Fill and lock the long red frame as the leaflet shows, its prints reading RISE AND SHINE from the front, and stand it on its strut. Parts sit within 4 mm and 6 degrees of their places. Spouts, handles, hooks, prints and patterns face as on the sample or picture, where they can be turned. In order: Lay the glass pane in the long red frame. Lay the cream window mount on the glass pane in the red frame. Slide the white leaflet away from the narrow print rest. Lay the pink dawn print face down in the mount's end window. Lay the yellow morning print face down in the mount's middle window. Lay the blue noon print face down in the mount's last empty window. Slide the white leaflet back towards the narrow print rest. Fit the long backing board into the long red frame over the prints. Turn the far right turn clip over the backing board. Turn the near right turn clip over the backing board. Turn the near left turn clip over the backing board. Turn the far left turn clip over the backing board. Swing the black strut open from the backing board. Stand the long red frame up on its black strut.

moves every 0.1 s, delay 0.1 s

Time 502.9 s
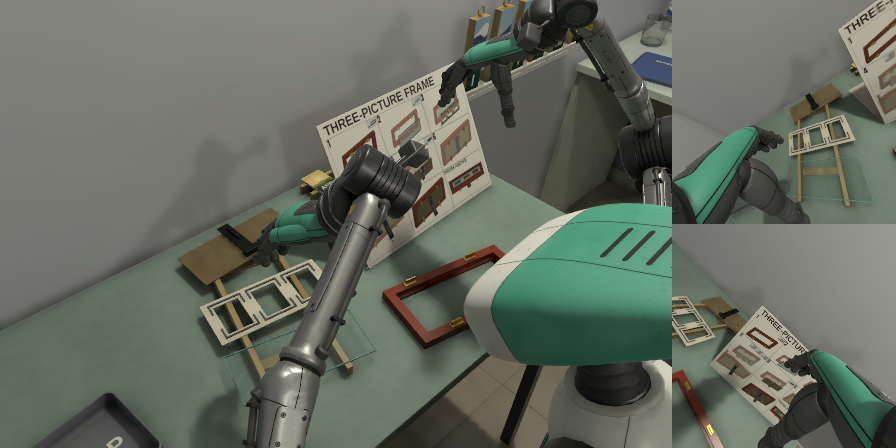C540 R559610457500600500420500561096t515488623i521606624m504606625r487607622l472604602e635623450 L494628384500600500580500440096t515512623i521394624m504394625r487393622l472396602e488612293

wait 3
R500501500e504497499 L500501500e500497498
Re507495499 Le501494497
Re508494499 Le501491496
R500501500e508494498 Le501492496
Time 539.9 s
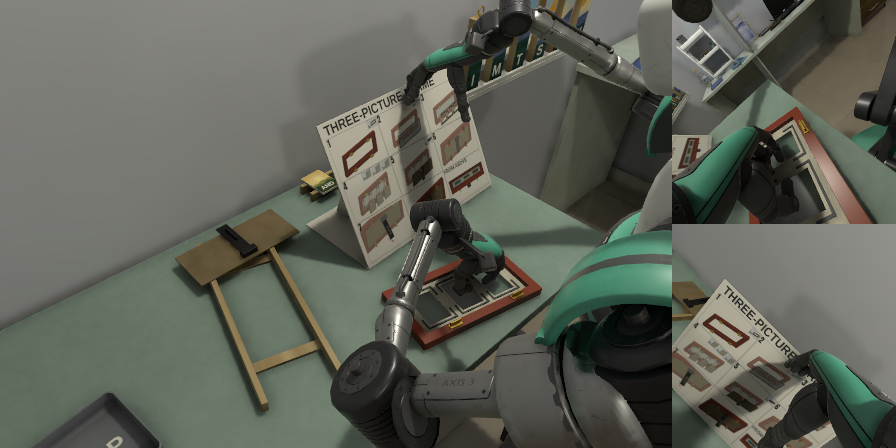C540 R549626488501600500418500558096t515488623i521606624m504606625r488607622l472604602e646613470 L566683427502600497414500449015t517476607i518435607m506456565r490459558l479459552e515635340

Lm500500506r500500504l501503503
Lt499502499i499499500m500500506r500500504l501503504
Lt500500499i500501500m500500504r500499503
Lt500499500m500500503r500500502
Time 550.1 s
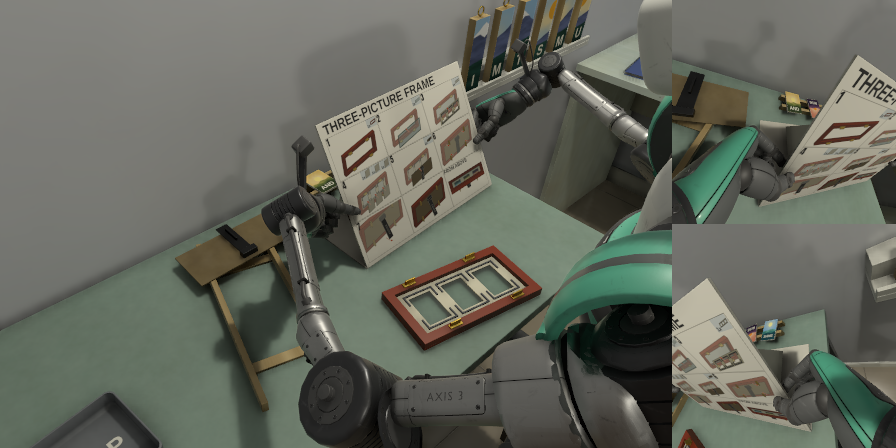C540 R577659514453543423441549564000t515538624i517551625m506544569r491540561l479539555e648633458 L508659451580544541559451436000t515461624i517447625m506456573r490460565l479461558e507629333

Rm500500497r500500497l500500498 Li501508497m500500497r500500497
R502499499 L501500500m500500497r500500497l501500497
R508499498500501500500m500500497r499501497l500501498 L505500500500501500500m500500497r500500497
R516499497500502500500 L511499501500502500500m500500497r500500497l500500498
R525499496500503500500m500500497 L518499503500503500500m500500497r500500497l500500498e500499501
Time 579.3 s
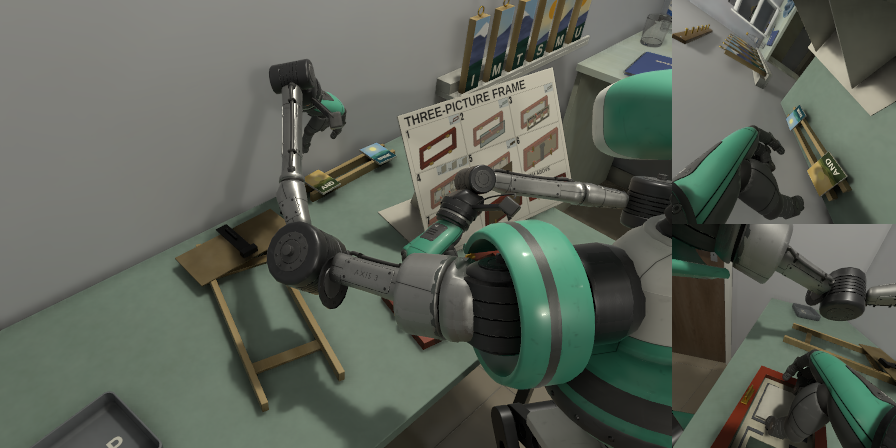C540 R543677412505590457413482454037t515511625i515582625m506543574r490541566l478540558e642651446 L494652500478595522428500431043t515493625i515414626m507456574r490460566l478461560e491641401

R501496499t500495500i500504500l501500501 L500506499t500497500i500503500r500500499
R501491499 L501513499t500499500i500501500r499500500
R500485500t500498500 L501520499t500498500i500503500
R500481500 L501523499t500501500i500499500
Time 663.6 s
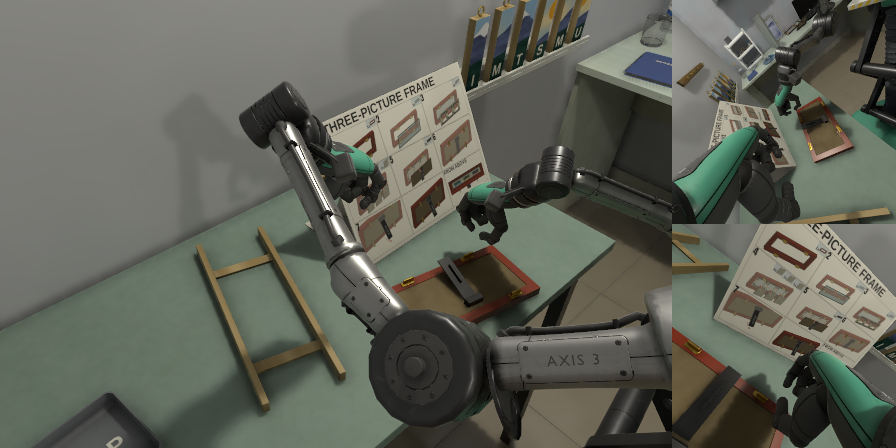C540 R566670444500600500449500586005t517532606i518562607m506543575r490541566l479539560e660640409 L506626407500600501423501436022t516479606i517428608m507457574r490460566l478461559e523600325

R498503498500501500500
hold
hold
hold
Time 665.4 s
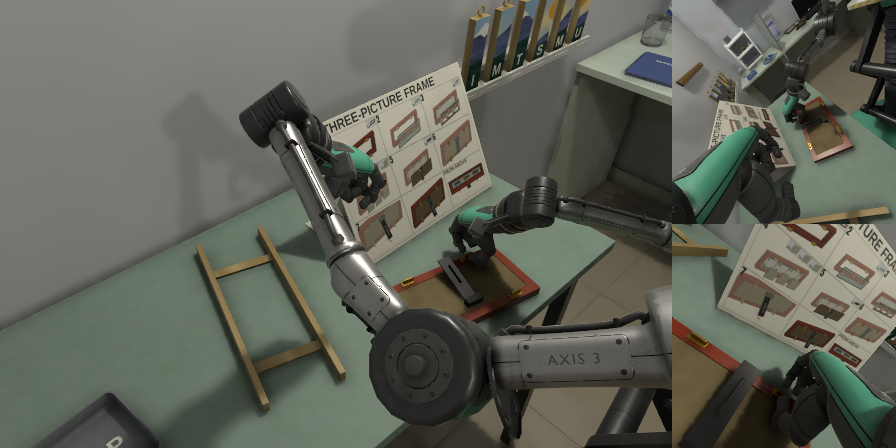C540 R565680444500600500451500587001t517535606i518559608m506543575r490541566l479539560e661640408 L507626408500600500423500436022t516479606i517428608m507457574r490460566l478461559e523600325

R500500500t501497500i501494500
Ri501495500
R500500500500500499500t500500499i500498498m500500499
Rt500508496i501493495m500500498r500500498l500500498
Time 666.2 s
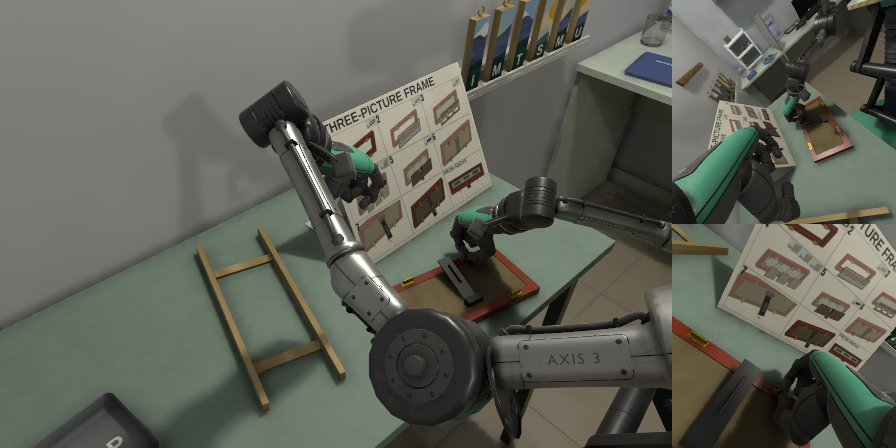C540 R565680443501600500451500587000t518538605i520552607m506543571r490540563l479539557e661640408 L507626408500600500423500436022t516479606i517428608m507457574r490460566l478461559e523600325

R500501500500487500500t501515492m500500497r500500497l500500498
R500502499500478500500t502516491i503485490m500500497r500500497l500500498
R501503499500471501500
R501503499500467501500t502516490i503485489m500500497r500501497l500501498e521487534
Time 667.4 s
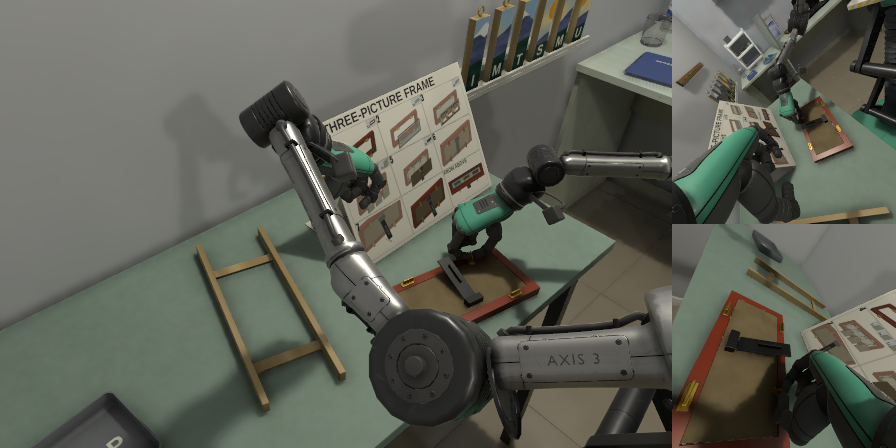C540 R565681442500600500403500477000t518538606i519552607m506544564r490542556l478541551e670622443 L507626407500600500423500436022t516479606i517428608m507457574r490460566l478461559e523600325

R502502500500468500500
R502502500500474500500
R501502500500482500500t501512493i502488492m500501499r500501500
R501502500500490500500t501504498i501496498m500500499
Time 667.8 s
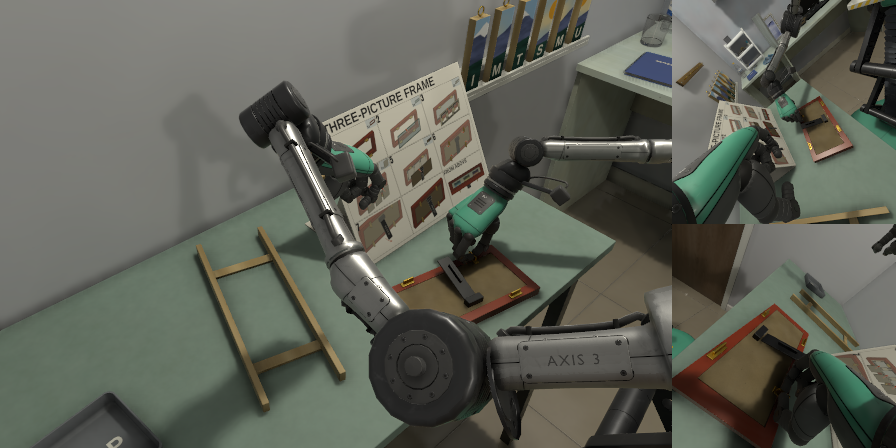C540 R566681442500600500421500439000t518538606i519552607m506544564r490542556l478541551e663620446 L507626407500600500423500436022t516479606i517428608m507457574r490460566l478461559e523600325

Rt500499500i500501500m500499500r500499500
Rt500498500m500499501r500499500
Rt500497500i500502500
Rt500497500i500503500
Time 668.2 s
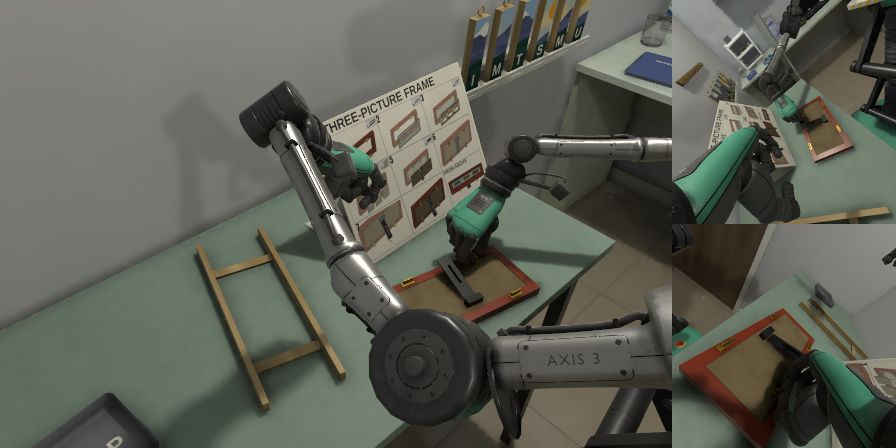C540 R566681442500600500424500435000t518536606i520553607m506544563r490541556l478541551e662620446 L507626408500600500423500436022t516479606i517428608m507457574r490460566l478461559e523600325

Rt500494501i499508501m500500502r500500501l500499501
Rt500493501i499510501m500500506r500498503l501498503
Ri498509501m500500506r500499506l501498505
Rt500500501i499503500m500500506r500499504
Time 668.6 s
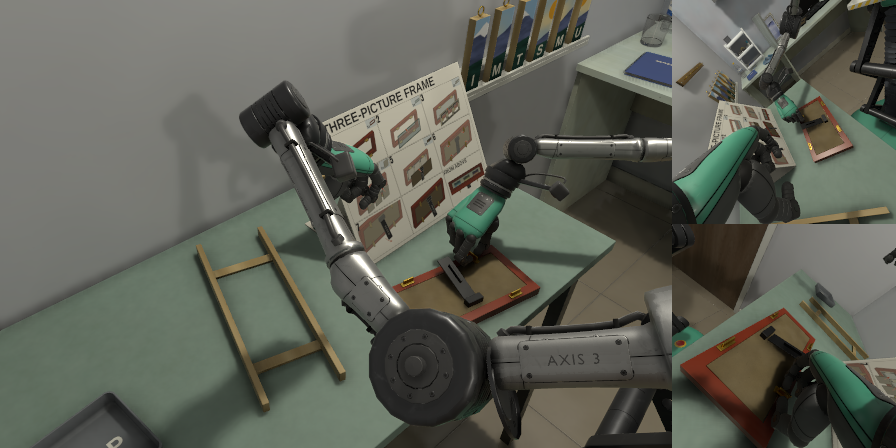C540 R566681442500600500424500435008t518530606i519562607m506544568r490540558l478540553e662620446 L507626408500600500423500436022t516479606i517428608m507457574r490460566l478461559e523600325

R500499500t499503500i499499500m500500505
Rt500503500r500501504l500500502
hold
Rm500500501l500500502
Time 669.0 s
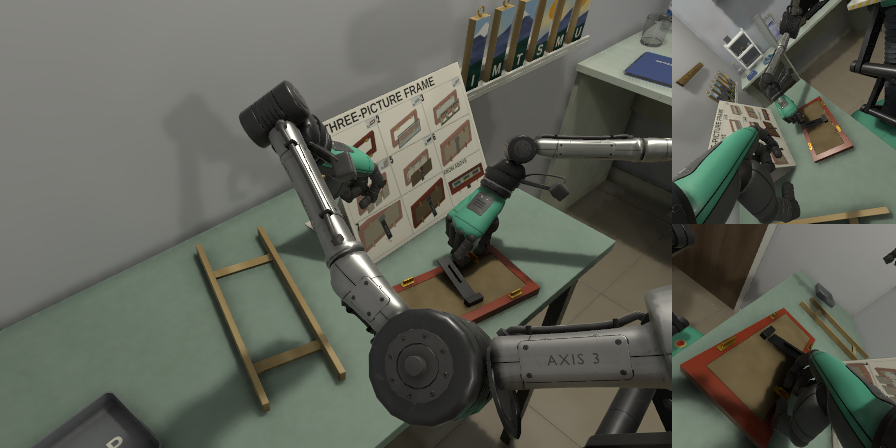C540 R566681442500600500424500435006t518532606i518562608m506543573r490540563l478539557e662620446 L507626408500600500423500436022t516479606i517428608m507457574r490460566l478461559e523600325

Rr500500502l500500502
R500499500500501500500
R500499500500503499500
R500498499500505499500
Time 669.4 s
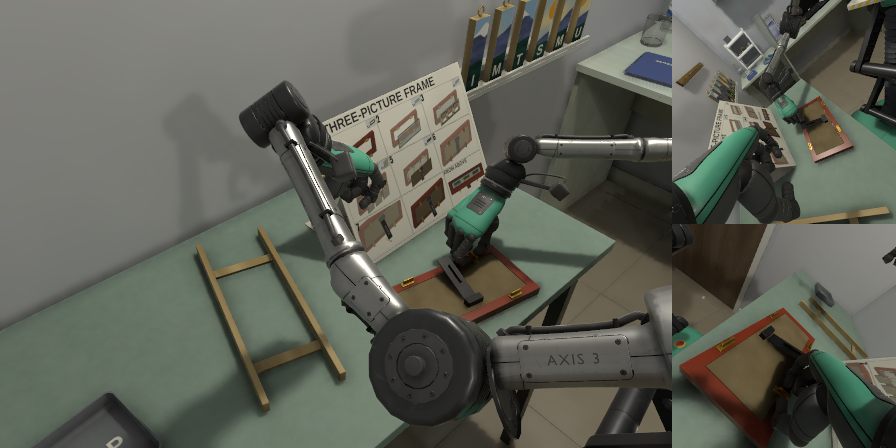C540 R566681443501600500423501436005t518532606i518562608m506543574r490541566l478539559e663620446 L507626408500600500423500436022t516479606i517428608m507457574r490460566l478461559e523600325

R500498499500504500500
hold
R500500499
Rt499502500i500497500
Rt500504500i501495500
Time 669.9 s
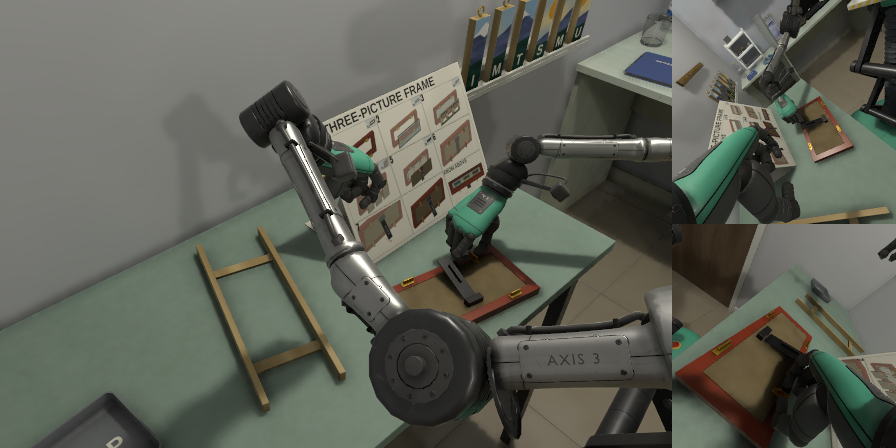C540 R566680442500600500421501439005t518532606i518562608m506543574r490541566l478539559e663620446 L507626408500600500423500436022t516479606i517428608m507457574r490460566l478461559e523600325

R500500500t500504500
Rt500503500i500495500
Ri500495500
Rt500497500i501495500
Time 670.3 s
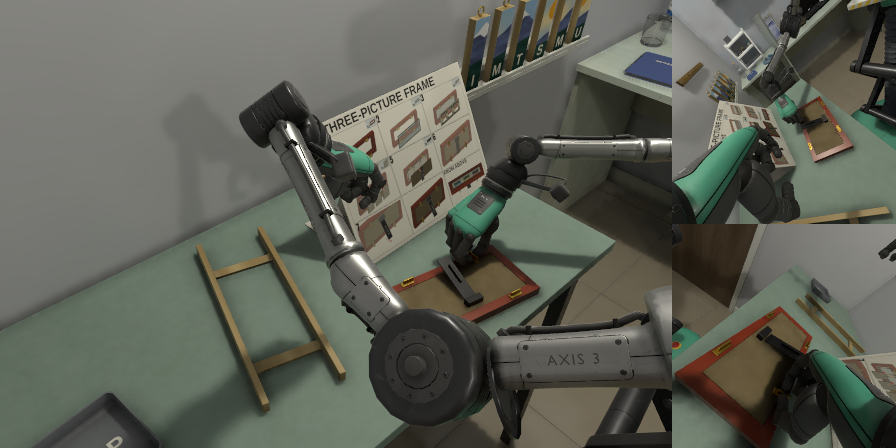C540 R566681442501600500421501439000t518536607i519556608m506543574r490541566l478539559e663620446 L507626408500600500423500436022t516479606i517428608m507457574r490460566l478461559e523600325

Rt500498500i500497500
Rt500502498i500497498r500500499
Ri500498498m500500498r500500498l501500499
R501500500500503500500t501505498i501497498l501500498
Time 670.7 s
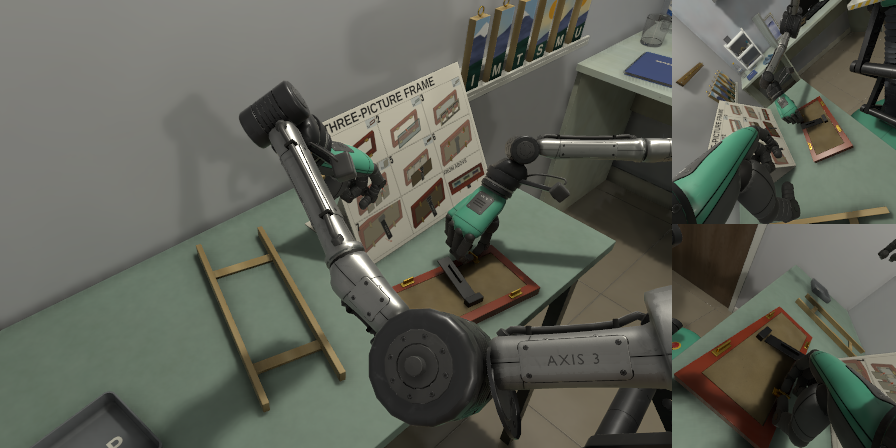C540 R566681442501600500421501439000t518535606i519553607m506543574r490541566l478539559e663620446 L507626408500600500423500436022t516479606i517428608m507457574r490460566l478461559e523600325

R500500500500508500500i501497499m500500497r500500498
R500501500500512500500t501504498i501496498r500500498l500501498
R500501500500514500500t500505498i500495498m500500498r500500498
R500502500500513500500t500506498m500500498r500500498l500501498
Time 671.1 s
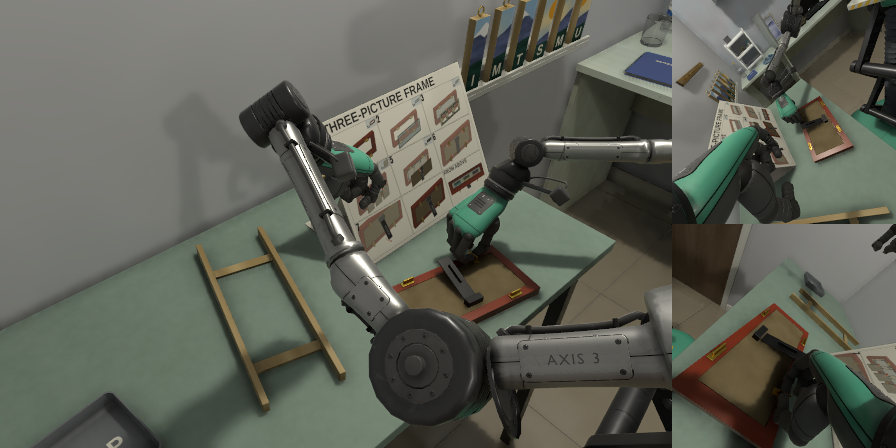C540 R566681442501600500413501450000t518537605i520552607m506543571r490541563l479540557e666621445 L507626408500600500423500436022t516479606i517428608m507457574r490460566l478461559e523600325

R500502500500510500500t501505498i501496498l500500499
Rt501502499i501499499m500500501r500500501l500500501
Rt501500500i500501500
Rt501499500
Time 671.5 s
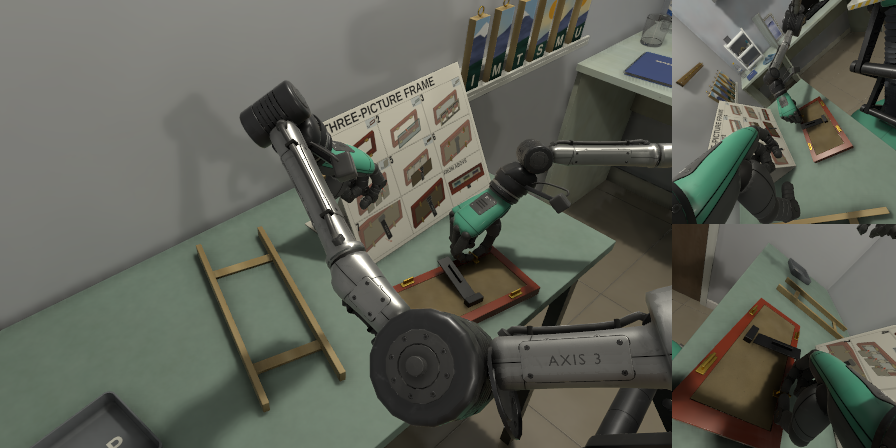C540 R566681442500600500408500461000t517537605i520552607m507543570r490541562l478540556e668621444 L507626408500600500423500436022t516479606i517428608m507457574r490460566l478461559e523600325

Rt501497500i500502500
Rt501497500i500503500
Rt500495501i499508501
Rt500494502i498510501m500500502r500500502l500500501
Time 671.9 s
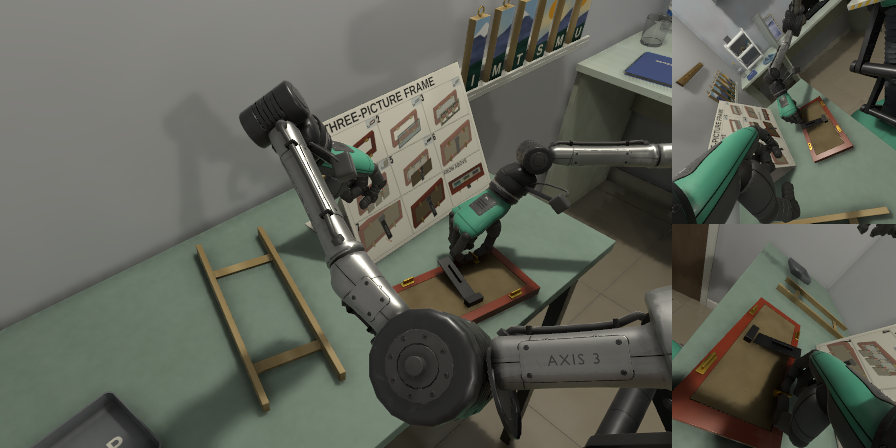C540 R566681442501600500408501461001t518534605i519556607m507543571r490541563l478540557e668621444 L507626408500600500423500436022t516479606i517428608m507457574r490460566l478461559e523600325

R500500500t500494502i499506501m500500503
Rt500495502r500500502l500500501
Rt500501501l501500501
Rt500504500i499500501
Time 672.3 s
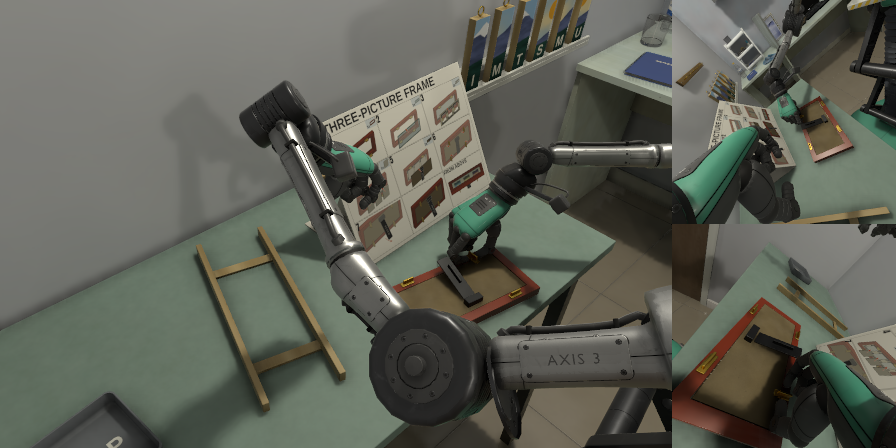C540 R566681442501600500408501461009t518528607i518562608m507543573r490541565l478540558e668621444 L507626408500600500423500436022t516479606i517428608m507457574r490460566l478461559e523600325

Rt500504499m500500501
Rt500503499l500499501
Rt500501500
R500499500
R500495500
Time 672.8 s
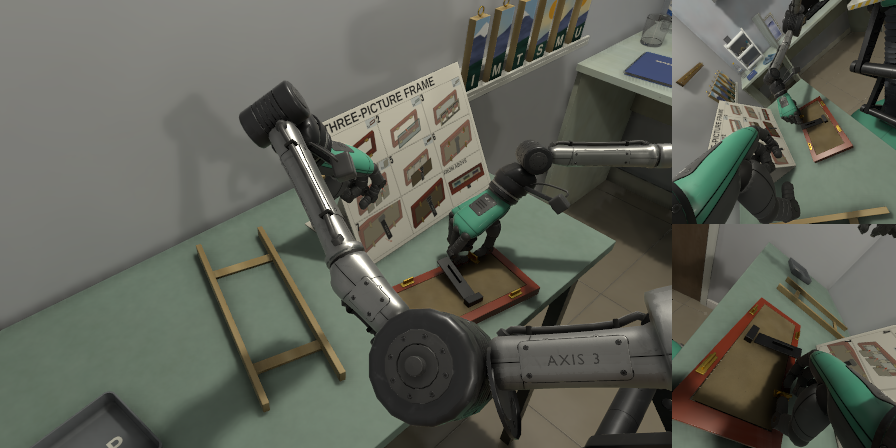C540 R566681442501600500408501461005t518532606i518562608m507543574r490541566l479539559e668621444 L507626408500600500423500436022t516479606i517428608m507457574r490460566l478461559e523600325

R500489500i500500499
R500481500500501500500
R501475499500502500500
R503477498500507500500
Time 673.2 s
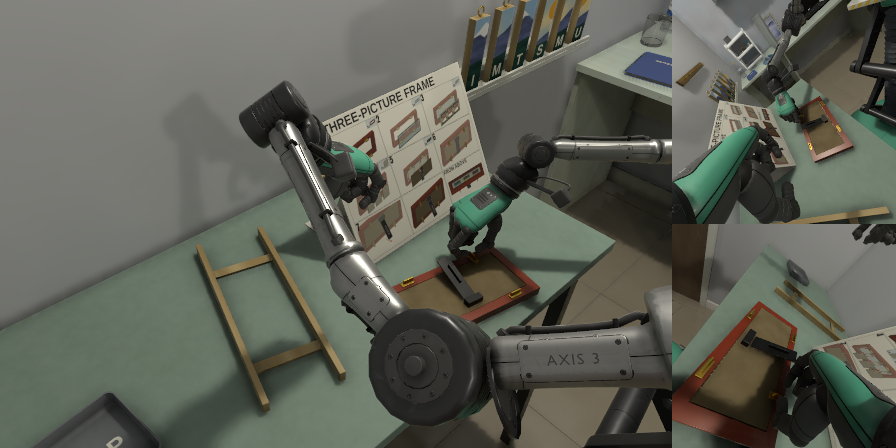C540 R565675442500600500408501462005t518533607i518562607m507543574r490541566l479539559e669619446 L507626408500600500423500436022t516479606i517428608m507457574r490460566l478461559e523600325

R504482498500514499500
R506489496500520499500
R507494495500525500500
R508496494499527500500
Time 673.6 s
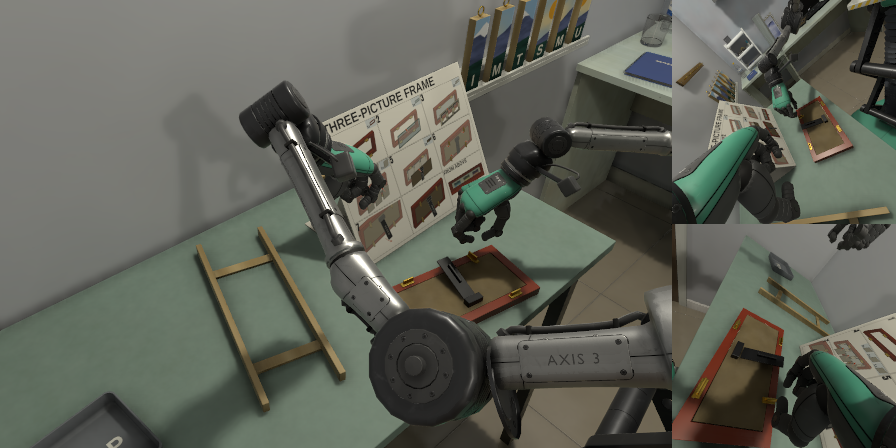C540 R568668441501600501401501484005t518533607i518562607m507543574r490541566l479539559e675619444 L507626408500600500423500436022t516479606i517428608m507457574r490460566l478461559e523600325

R509496492499528500500e512513481
R511498487500528500500
R514500482500528500500
R515503478500528499500
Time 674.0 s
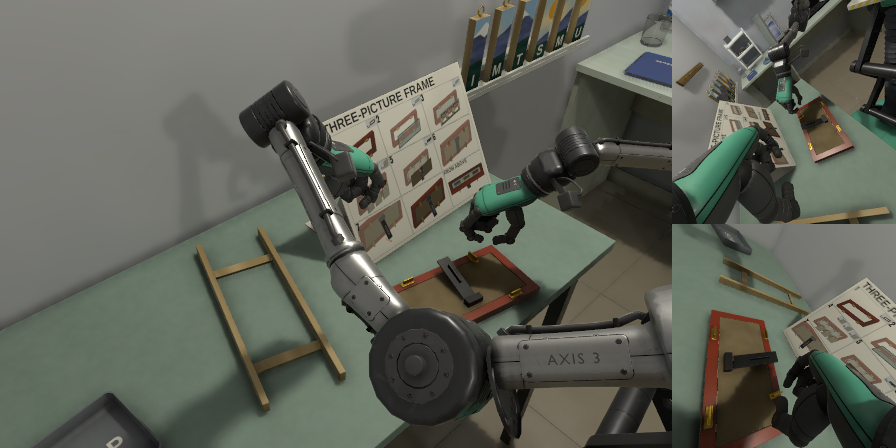C540 R572667436500600500403500526005t518533607i518562607m507543574r490541566l479539559e680625435 L507626408500600500423500436022t516479606i517428608m507457574r490460566l478461559e523600325

R514505477500528499500
R512506478500528499500
R510508479500527499500
R509508480501526499500
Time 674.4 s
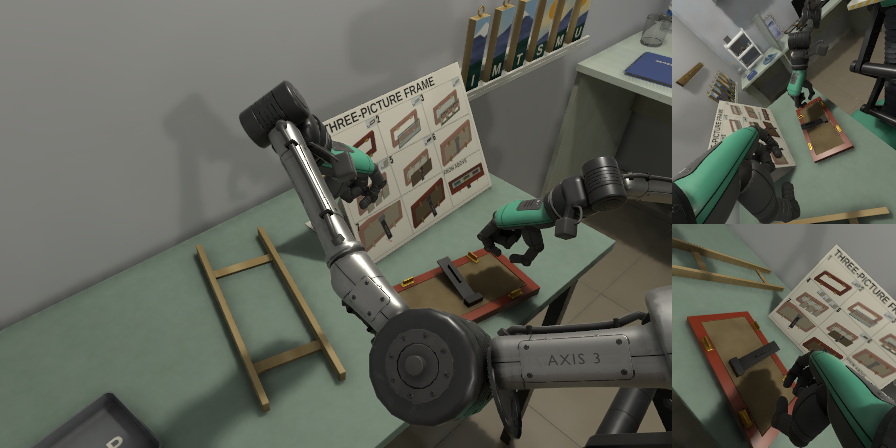C540 R578669427500600499423500564005t518532607i518562607m507543574r490541566l479539559e680633420 L507626408500600500423500436022t516479606i517428608m507457574r490460566l478461559e523600325

R508508482501525499500
R506506486500520499500
R504504490500513500500
R502503495500506500500
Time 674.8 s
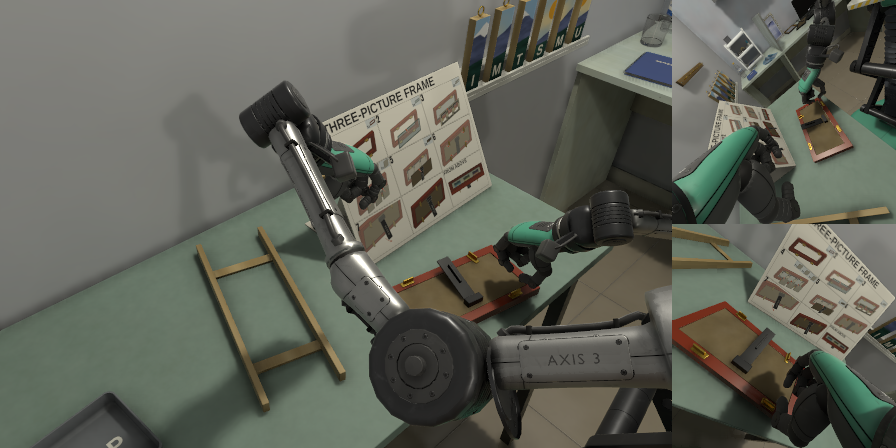C540 R581672420500600500448500585005t518532607i518562607m507543574r490541566l479539559e678638408 L507626407500600500423500436022t516479606i517428608m507457574r490460566l478461559e523600325

hold
R500500500
hold
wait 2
R500500499
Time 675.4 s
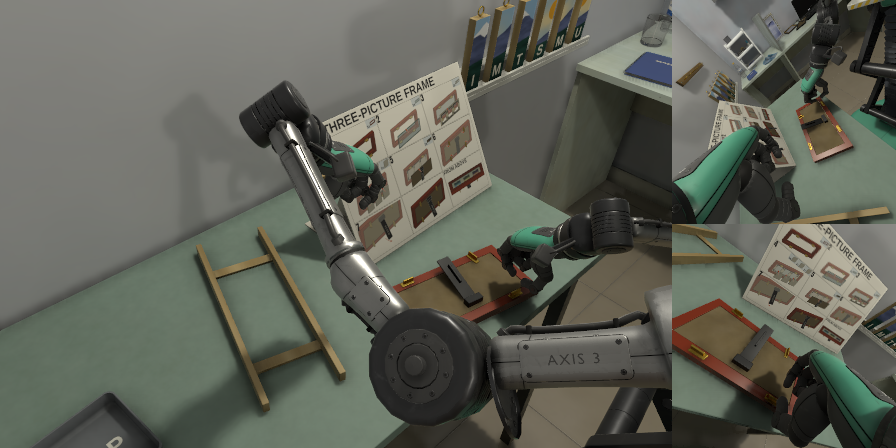C540 R581672419500600500451500587005t518532607i518562607m507543574r490541566l479539559e677638407 L507626408500600500423500436022t516479606i517428608m507457574r490460566l478461559e523600325

hold
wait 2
R500506500
R499512500
R499515500500500499500
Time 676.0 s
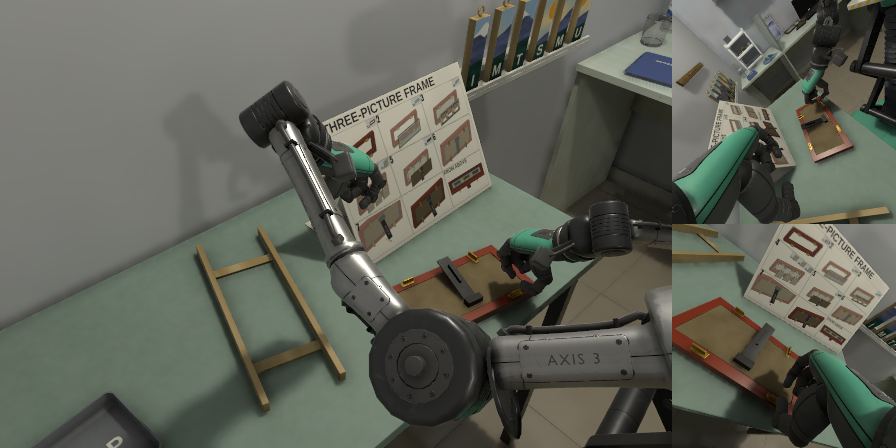C540 R581675420500600500451500587005t518532607i518562607m507543574r490541566l479539559e677638407 L507626408500600500423500436022t516479606i517428608m507457574r490460566l478461559e523600325

R500515500
R500512500
R500508500t500502500i500498501
Rt500505500i501496501
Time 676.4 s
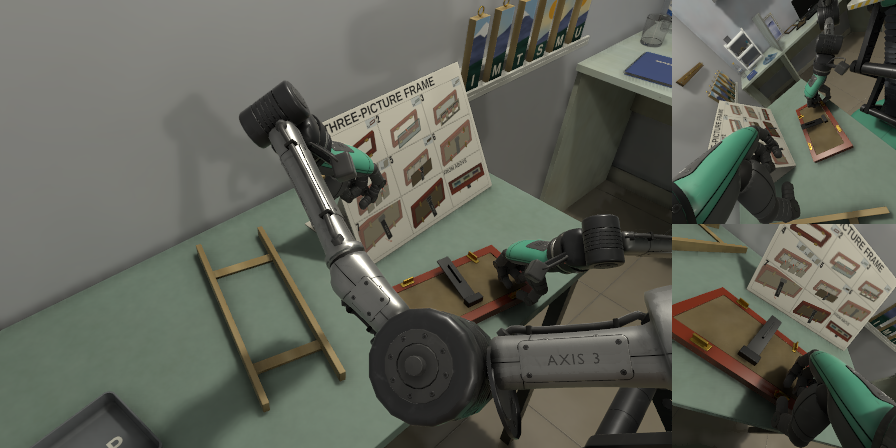C540 R581680420501600500451500587005t518533607i518561608m507543574r490541566l479539559e678638406 L507626408500600500423500436022t516479606i517428608m507457574r490460566l478461559e523600325

Ri501495500
Rt500499500i501494500
Ri500495500
Ri500495500
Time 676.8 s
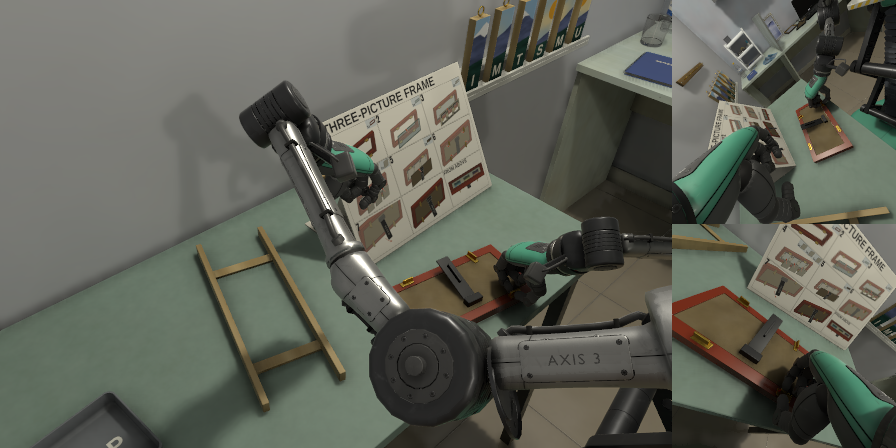C540 R581680420501600500451500587000t518534607i519556609m507543574r490541566l479539559e678638406 L507626408500600500423500436022t516479606i517428608m507457574r490460566l478461559e523600325

Rt500502499i500498498
Rt501508496i502494495m500500497r500500498l500500498
R501500500t502514492i503489491r500500497l501500497
Rt502517490i503485489m500500497
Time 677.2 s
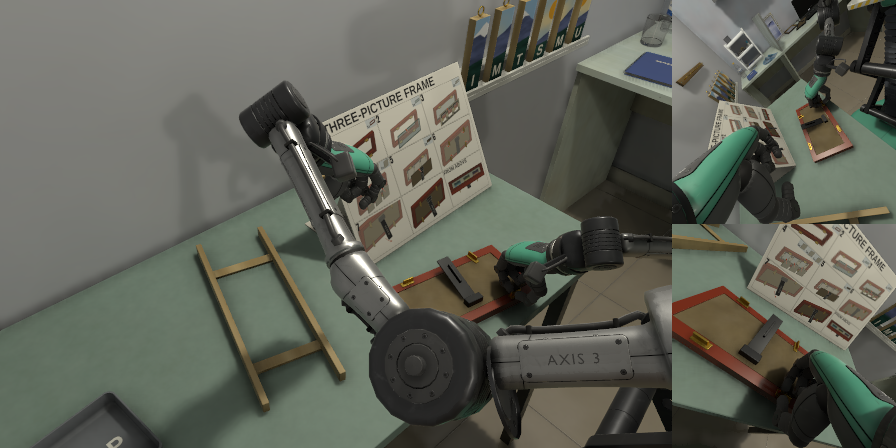C540 R581680420501600500451500587000t518534606i519555608m507543572r490541564l479539558e678638406 L507626408500600500423500436022t516479606i517428608m507457574r490460566l478461559e523600325

R500500500500499500500m500500497r500500497l501501497
R500500500500494500500t502518490i503485491m500500497r500500497
R499501501500488500500m500500497l500500498e508495516
R498502501500480500500m500500497r500500497l500500498
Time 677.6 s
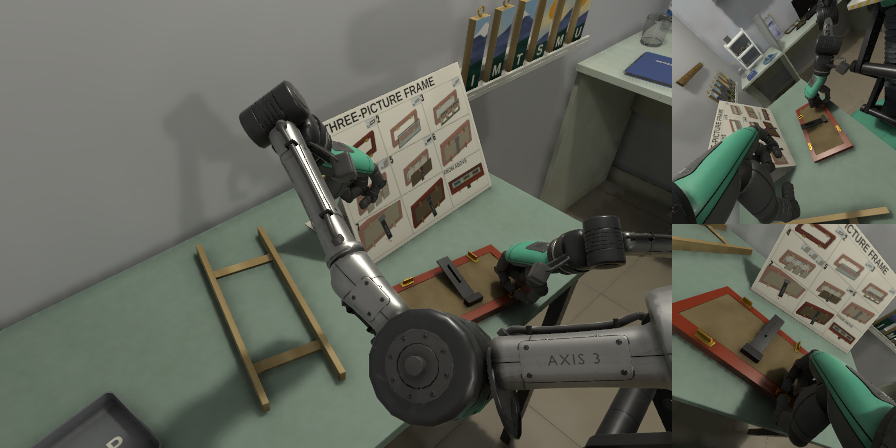C540 R581680420501600500443500582000t518535607i519552607m507543568r490540561l479540555e679637410 L507626407500600501423500436022t516479606i517428608m507457574r490460566l478461559e523600325

R498503501500473500500
R498503501500469501500t501518489m500500497r500501497l500501498
R497503501500467501500
R497503501500467500500
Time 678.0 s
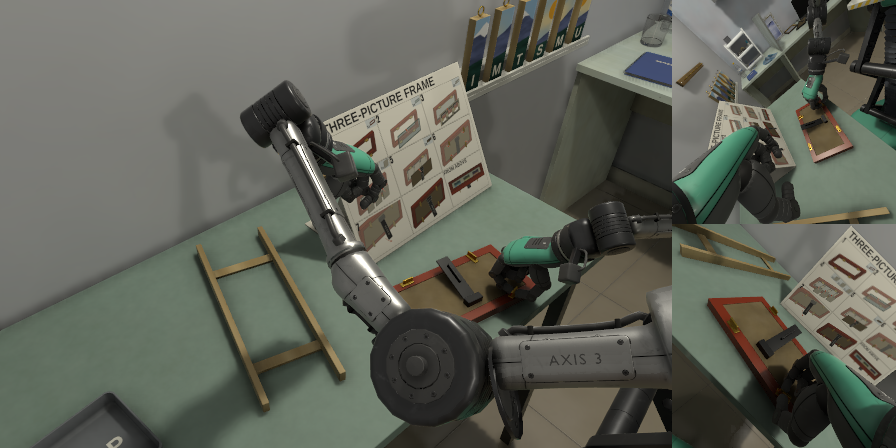C540 R580680420500600500413500550000t518535607i519552607m507543565r490541557l479540552e685630423 L507626408500600501423500436022t516479606i517428608m507457574r490460566l478461559e523600325

R497503501500467500500m500501498r499501499l500501499
R497503500500467500500
R497503500500467500500
R497502500500467500500i503486490m500501499r500501499
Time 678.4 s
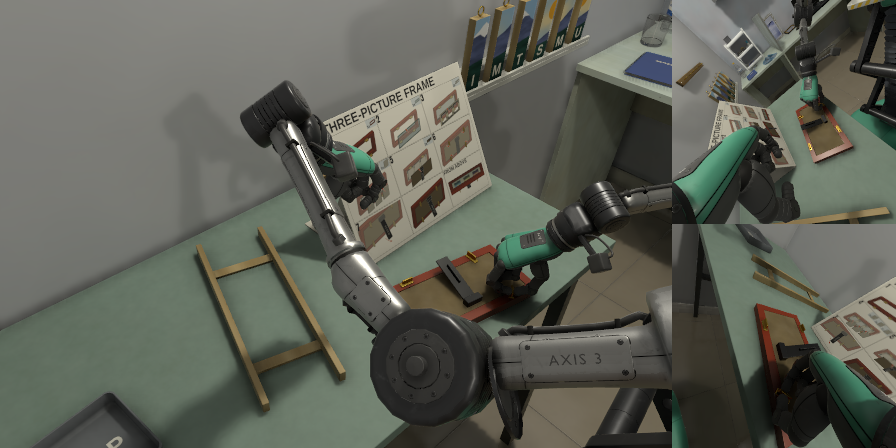C540 R579680420501600501400501503000t518535607i519552607m507544563r490542557l478541551e684621438 L507626408500600500423500436022t516479606i517428608m507457574r490460566l478461559e523600325

R497502499500467501500
R497502499500468501500
R498502499500470500500
R498502499500476500500
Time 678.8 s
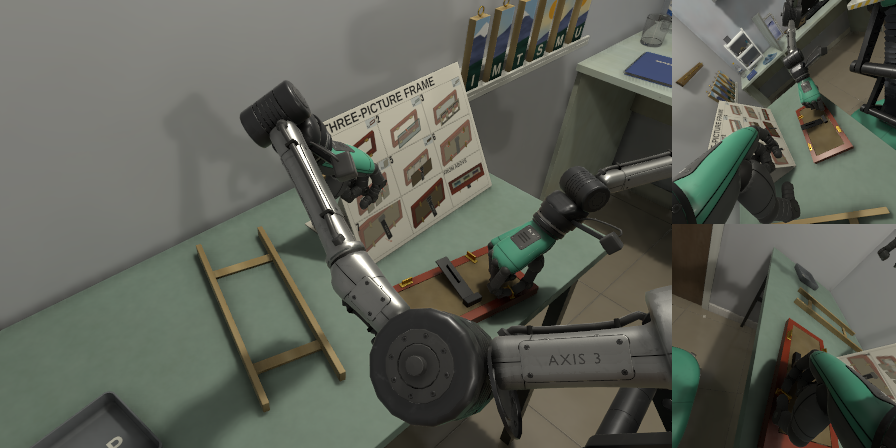C540 R578681420501600501410501457000t518535607i519553607m507545563r490543556l478541551e678614448 L507626408500600500423500436022t516479606i517428608m507457574r490460566l478461559e523600325

R498502499500484500500t501514492i503489493
R499502500499491500500t500505498i501496498
R499502500t500499500i500501500
hold
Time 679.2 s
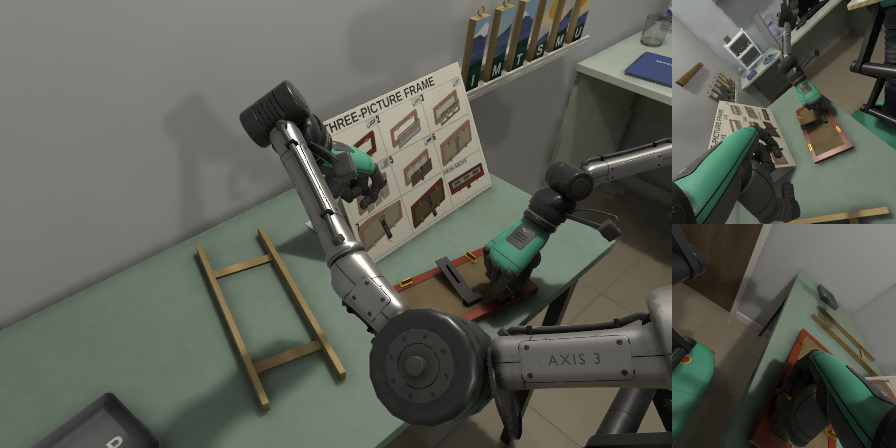C540 R578681420501600500418501443000t519535607i519552607m507545563r490543556l478541551e675613450 L507626407500600500423500436022t516479606i517428608m507457574r490460566l478461559e523600325

Rt500498500i500503500
Rt500497501i499504501
Rt500495500i499508501m500499502r500499501l500499501
Rt499498500i498510502m500499505r500497503l500499504
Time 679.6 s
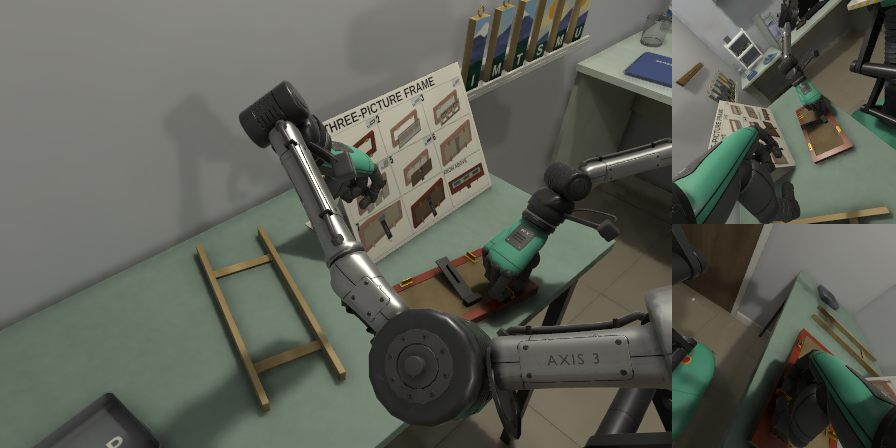C540 R578681420501600500418500443004t518531607i519556607m507545563r490542556l478541551e675613449 L507626408500600500423500436022t516479606i517428608m507457574r490460566l478461559e523600325

Rt500501499m500499506r500498506l500499503
Rt499502499i499502500m500500506l501499506
Ri500499500m499500506r500500503
Rm499500505r500500502l501499504
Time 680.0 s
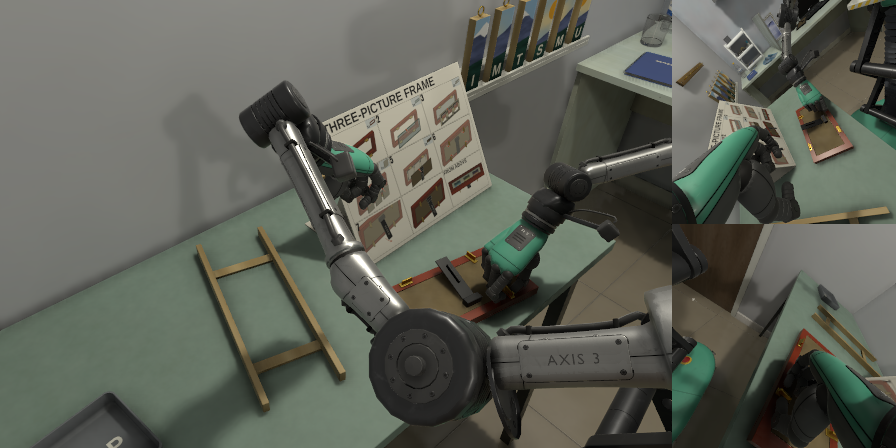C540 R578681420501600500418500443007t518532606i518563608m507544571r490540562l479540558e675613449 L507626408500600500423500436022t516479606i517428608m507457574r490460566l478461559e523600325

Rr500500502
Rm500500502r500500502
Rr500500502
R500499500r500500502
R500495500
R500490501
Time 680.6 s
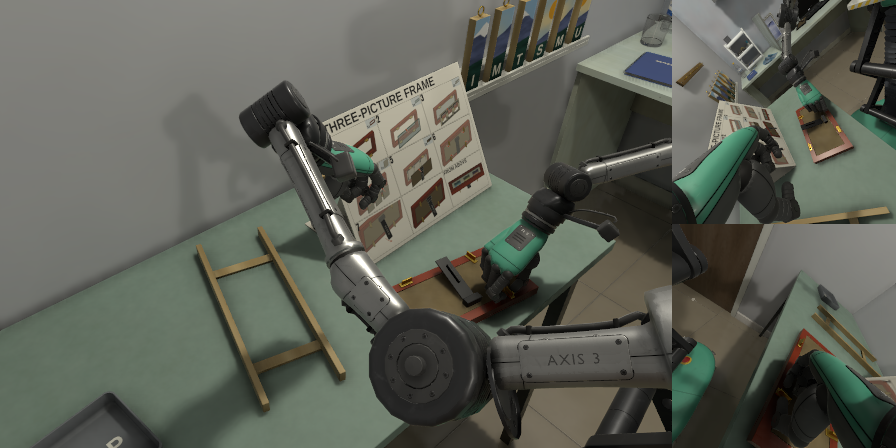C540 R578681420501600500418500443006t517532606i518562608m506544574r490540566l479539559e675613450 L507626408500600500423500436022t516479606i517428608m507457574r490460566l478461559e523600325

R498486504
R494484510500501500500
R487487521
R482492531500502500500
